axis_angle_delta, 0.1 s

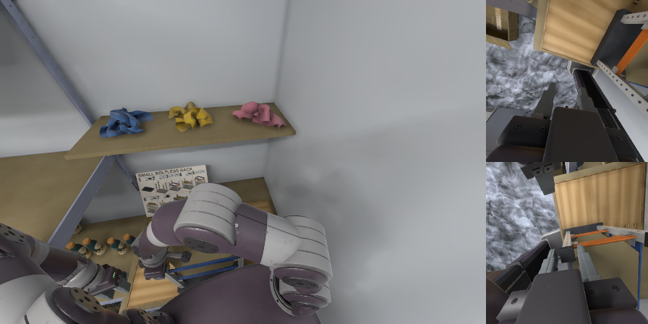R 254 195 342, 3 20 -98, 99 -15 0, 40. L 254 361 271, -13 -11 -99, 1 -99 11, 44. Base. Camera 20 -23 998, 69 -23 -69, -32 -95 0

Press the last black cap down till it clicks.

right position: 0.0 -0.1 0.2; rotation: -0.98 -0.19 -0.02 0.1
left position: 0.0 0.0 0.0
base: 0.0 0.0 0.0
